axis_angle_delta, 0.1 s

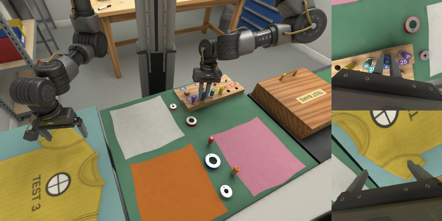R 409 -356 879, 0 0 -100, 0 -100 0, 110. L 240 182 855, 26 -4 -96, -13 -99 0, 16. Base. Camera 772 -69 1406, -64 10 -76, 12 99 2

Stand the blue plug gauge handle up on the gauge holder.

right position: 0.0 0.0 0.0
left position: 0.0 0.0 0.0; gripper: 3.4
base: 0.0 0.0 0.0
